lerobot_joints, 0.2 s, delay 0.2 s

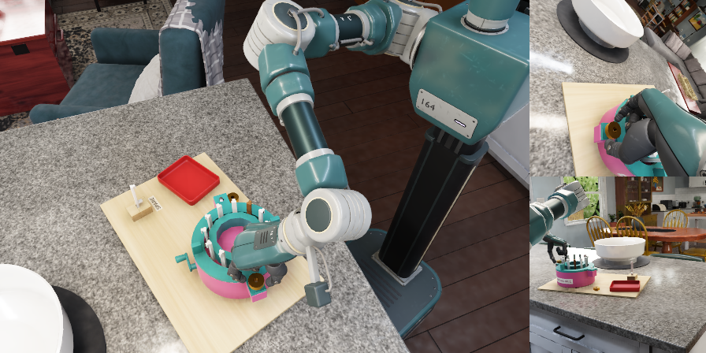R joints 106 5 -112 79 -104 92 -64, 608 29 109, -1 -5 -100, 72 -70 3, 19, tips 15 23 124, 15 71 125, 7 43 73, -10 39 63, -22 41 56. Torso joints 721. Base. Camera 785 282 721, -41 -52 -75, -78 62 -1
{"j1.pos": 105.9, "j2.pos": 5.1, "j3.pos": -112.3, "j4.pos": 79.3, "j5.pos": -104.1, "j6.pos": 92.3, "j7.pos": -63.9, "grip.pos": 19, "thumb_x.pos": 15.5, "thumb_y.pos": 23.3, "thumb_z.pos": 124.1, "index_x.pos": 15.2, "index_y.pos": 70.9, "index_z.pos": 125.0, "middle_x.pos": 6.5, "middle_y.pos": 43.1, "middle_z.pos": 72.6, "ring_x.pos": -9.9, "ring_y.pos": 39.5, "ring_z.pos": 63.1, "little_x.pos": -22.3, "little_y.pos": 40.7, "little_z.pos": 56.4, "t1.pos": 721.1, "forward.pos": 0.0, "left.pos": 0.0, "turn_left.pos": 0.0}

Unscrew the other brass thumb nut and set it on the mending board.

{"j1.pos": 103.5, "j2.pos": -1.0, "j3.pos": -112.1, "j4.pos": 67.9, "j5.pos": -98.3, "j6.pos": 102.2, "j7.pos": -52.2, "grip.pos": 19, "thumb_x.pos": 15.6, "thumb_y.pos": 23.1, "thumb_z.pos": 124.1, "index_x.pos": 15.2, "index_y.pos": 70.8, "index_z.pos": 124.9, "middle_x.pos": 6.5, "middle_y.pos": 43.7, "middle_z.pos": 73.3, "ring_x.pos": -9.9, "ring_y.pos": 40.5, "ring_z.pos": 66.1, "little_x.pos": -21.3, "little_y.pos": 39.7, "little_z.pos": 59.4, "t1.pos": 721.1, "forward.pos": 0.0, "left.pos": 0.0, "turn_left.pos": 0.0}
